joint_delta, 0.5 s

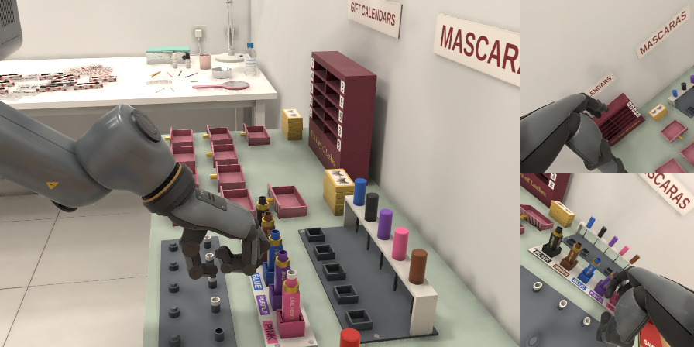R joints 12 96 -58 123 11 -30 85, 470 -348 61, 3 0 -100, 100 3 3, 12, tips 17 26 108, 26 67 109, 6 44 75, -13 40 67. L joints 67 62 -41 127 63 -98 70, 543 114 393, 0 0 -100, -100 0 0, 96, tips 17 13 122, 29 -106 123, 6 -107 125, -18 -107 121. Torso joints 716. Base. Camera 442 -925 448, 11 91 -39, 99 -12 0

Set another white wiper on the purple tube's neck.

R506458455474457493518499t500500500i500500500m500500500r500500500 L503500502500503497500500 T497 B500500500
